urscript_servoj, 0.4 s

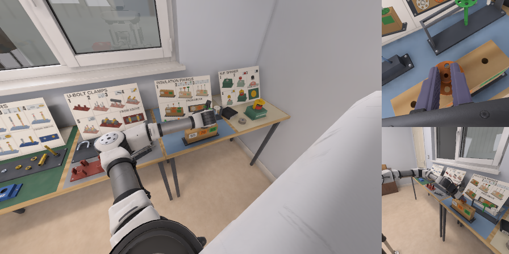R joints -9 86 91 112 140 77 -77, 689 -427 148, 62 -39 -68, -53 -85 0, 16. Torso joints 645. Base. Camera 239 -46 641, 61 -41 -68, -55 -83 0
servoj([-0.1517, 1.5020, 1.5919, 1.9595, 2.4411, 1.3365, -1.3409])
rq_move(219)
set_torso([0.645])
set_base([0.000, 0.000, 0.0000])

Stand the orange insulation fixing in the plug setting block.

servoj([-0.1547, 1.4569, 1.6428, 1.9534, 2.5062, 1.3106, -1.3613])
rq_move(255)
